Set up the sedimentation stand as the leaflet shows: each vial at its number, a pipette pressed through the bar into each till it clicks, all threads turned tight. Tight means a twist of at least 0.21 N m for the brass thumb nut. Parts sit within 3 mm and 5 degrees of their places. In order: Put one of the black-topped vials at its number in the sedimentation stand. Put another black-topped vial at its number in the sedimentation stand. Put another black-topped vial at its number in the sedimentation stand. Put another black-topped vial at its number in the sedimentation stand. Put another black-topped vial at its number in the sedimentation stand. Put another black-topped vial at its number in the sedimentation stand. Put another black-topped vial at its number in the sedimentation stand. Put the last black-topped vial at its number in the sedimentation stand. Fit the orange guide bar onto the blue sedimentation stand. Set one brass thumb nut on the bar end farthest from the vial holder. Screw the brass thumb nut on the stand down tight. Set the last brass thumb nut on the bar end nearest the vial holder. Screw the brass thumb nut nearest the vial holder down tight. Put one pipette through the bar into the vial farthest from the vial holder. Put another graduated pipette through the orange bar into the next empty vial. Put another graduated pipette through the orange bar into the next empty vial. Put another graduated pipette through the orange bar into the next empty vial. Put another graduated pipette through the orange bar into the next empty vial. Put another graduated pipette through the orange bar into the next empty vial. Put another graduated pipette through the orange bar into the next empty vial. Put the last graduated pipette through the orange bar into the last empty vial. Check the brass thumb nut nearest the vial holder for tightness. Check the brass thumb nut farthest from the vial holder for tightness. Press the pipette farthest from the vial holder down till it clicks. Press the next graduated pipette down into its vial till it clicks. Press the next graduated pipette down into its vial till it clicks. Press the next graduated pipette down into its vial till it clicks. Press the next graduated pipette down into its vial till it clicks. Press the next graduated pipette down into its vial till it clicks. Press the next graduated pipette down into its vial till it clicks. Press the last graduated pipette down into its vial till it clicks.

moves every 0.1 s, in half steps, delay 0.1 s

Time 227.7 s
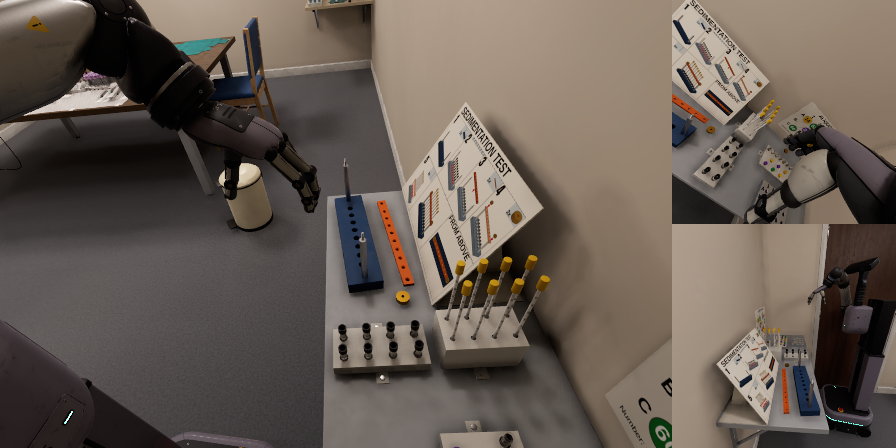C542 R475556325500600500599500486081t513490603i518589604m503590605r489590602e414520262

hold
B500502500
B500509501
B500518503
B499528505
B499536507
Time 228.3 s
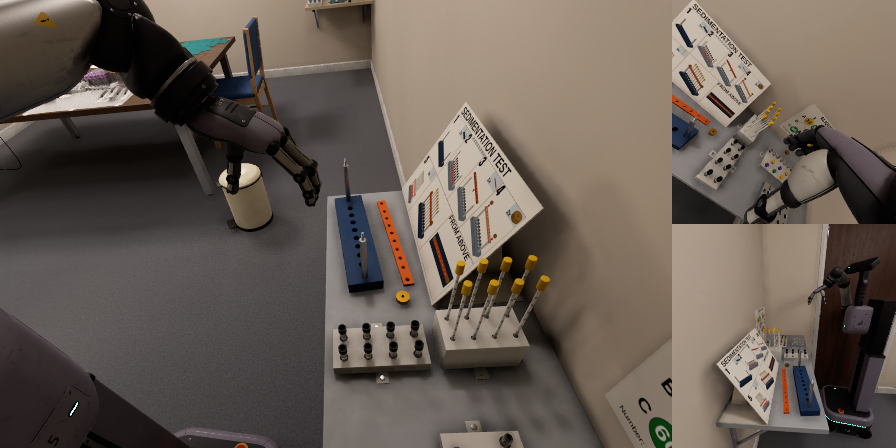C542 R475555329500600501599500487081t513490603i518589604m503590605r489590602e415520265

B498544508
B498551509
B498558510
B499564511
B498568512
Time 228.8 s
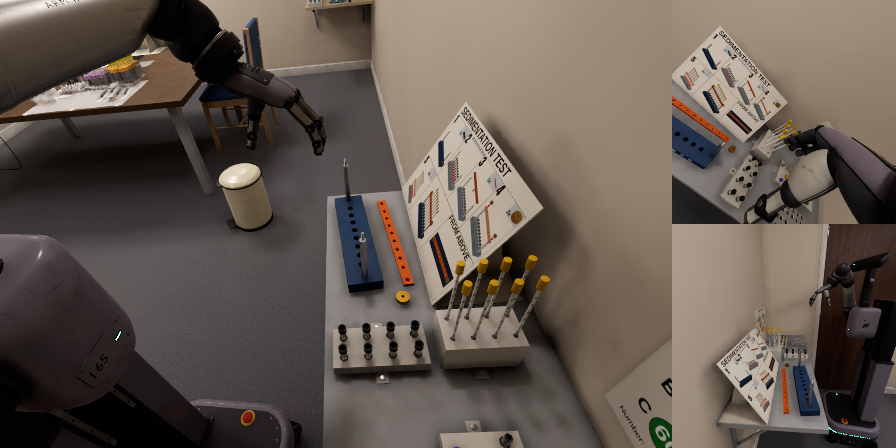C542 R476555362500600501600500490081t513490603i518589604m503590605r489590602e418520296

B498571512
B497573512
B498575513
B497575513
B498574513
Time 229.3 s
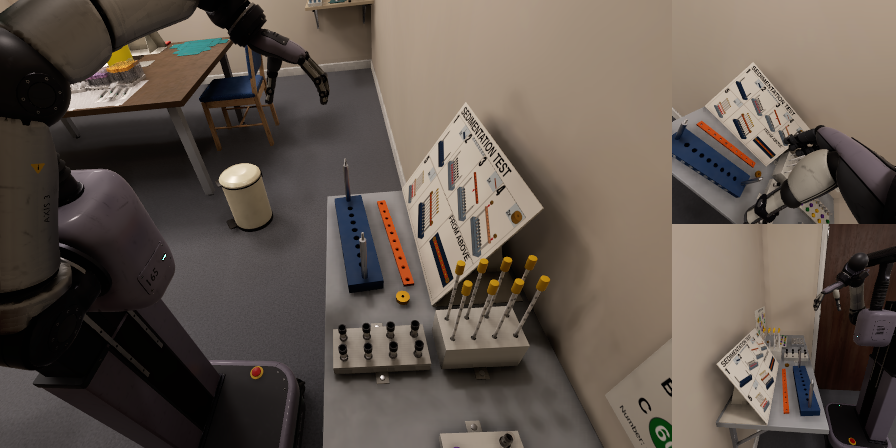C542 R476556404500600500600500495081t513490603i518589604m503590605r489590602e421520336

R500500500 B498571512
B498567512
B498562511
B498556510
B498550508
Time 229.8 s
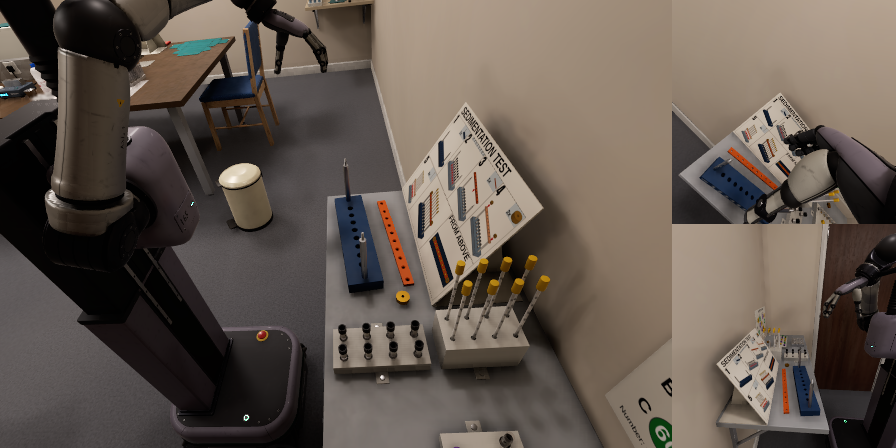C542 R474556439500600500600500498081t513490603i518589604m503590605r489590602e422520365

B499543507
B499535506
B500526505
B499516503
B500507501
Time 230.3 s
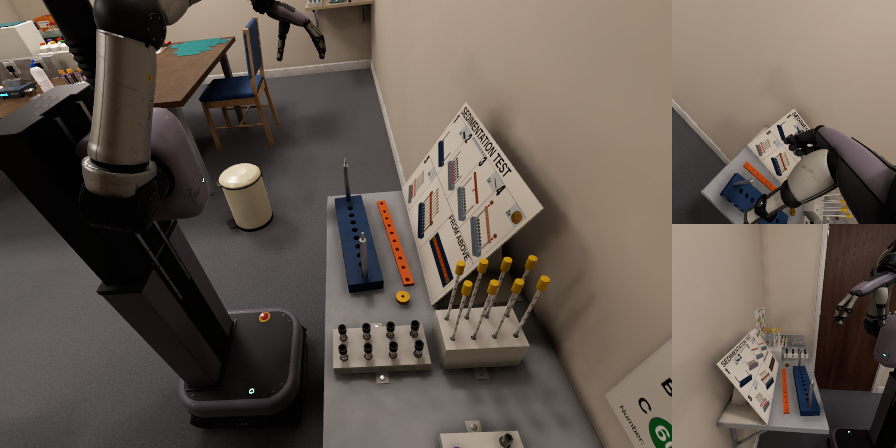C542 R473556460500600500600500500081t513490603i518589604m503590605r489590602e422520387

hold
hold
hold
hold
hold
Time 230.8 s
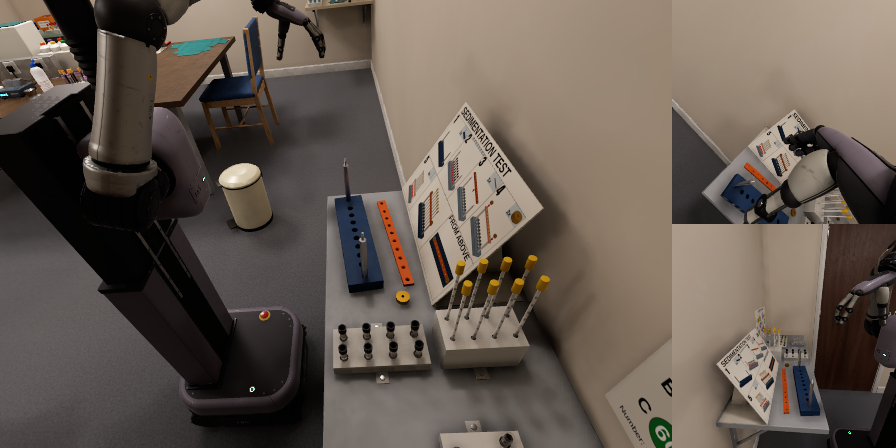C542 R473556460500600500600500501081t513490603i518589604m503590605r489590602e422520388

hold
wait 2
Rr500499500
Ri501500500r500485501
Ri502500500m501500500r501459492
Rm502500500r502447467
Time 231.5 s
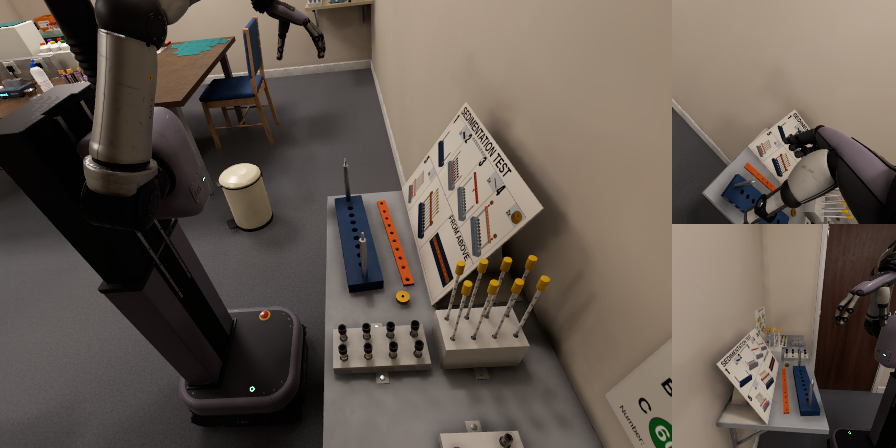C542 R473556460500600500600500501081t513490603i519589604m503590605r490573603e422520389

Rr502461457
Rr502483465
Rr501497484
Rr500499494
Rt500501500m500499500r500500495
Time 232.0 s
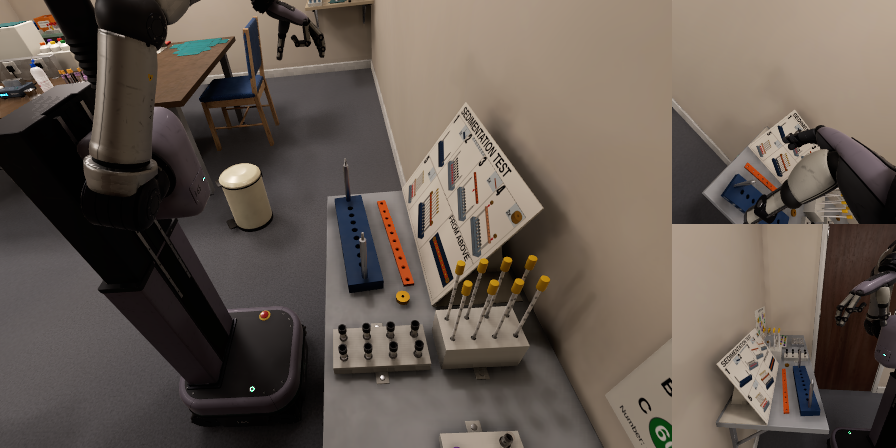C542 R473556460500600500600500501081t513489603i520589604m505590605r492533559e422520389

hold
R500498500
hold
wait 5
R505502496500502500500
R518510487499506498500
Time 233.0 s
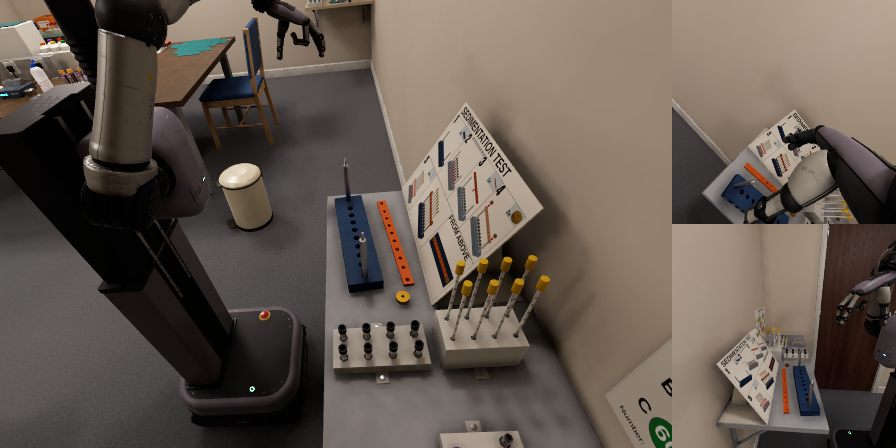C542 R473555460500600500600500501081t513491603i520589604m505589605r492534555e422520389

R537524473497510500500
R560538456496514498500e512502492
R584550438495516497500e515502487
R601558418493514495500e516498481
R618566395492508494500e516496473
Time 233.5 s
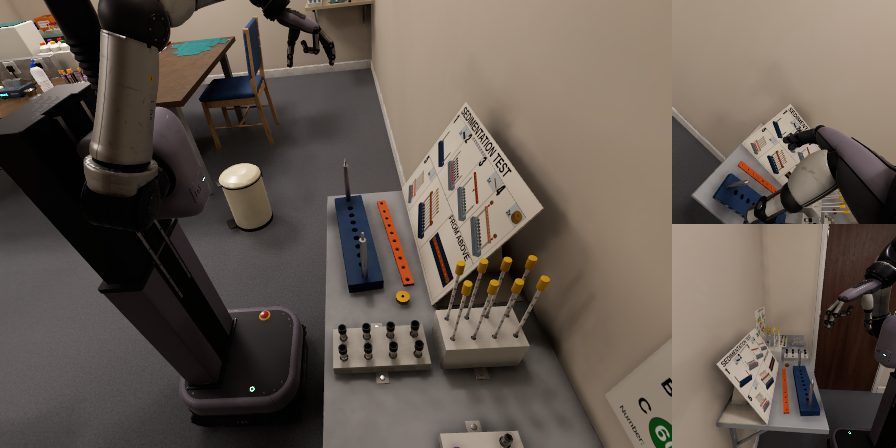C542 R482561453501600498600499493081t513491603i520589604m505589605r492534555e424520387

R629574371489504494500e517494464
R635580341488498492500e516492457
R634584313488496492500e514492449
R625588284488492492500e513490441
R606594258491492492500e510490436
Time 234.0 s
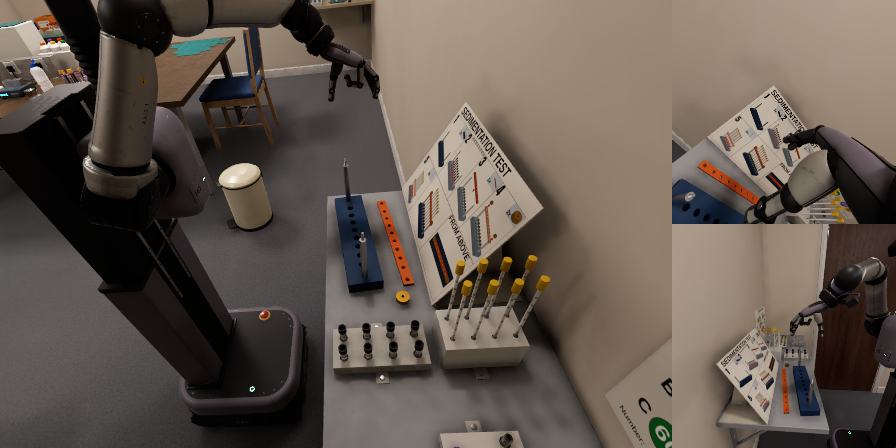C542 R507576426505599491600494492081t513491603i520589604m505589605r492534555e428519379

R579600239492492494500e508492433
R550600227493496495500e505494432
R528592223492498491500e505496435
R509578228491500487500e506498439
R485570244492498488500e505500445
